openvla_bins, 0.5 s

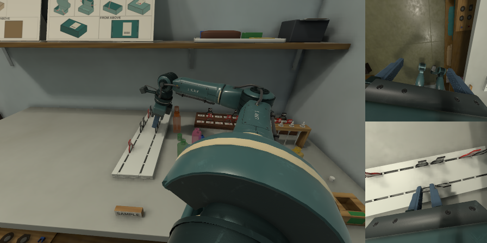R -121 8 691, -33 73 60, 6 -62 78, 19. L -518 165 32, 0 87 49, 39 -45 80, 110. Base. Head -67 29. Camera 407, 0 -87 -49

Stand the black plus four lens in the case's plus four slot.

141 110 106 128 142 137 38 128 128 128 128 128 128 255 128 128 128 128 128
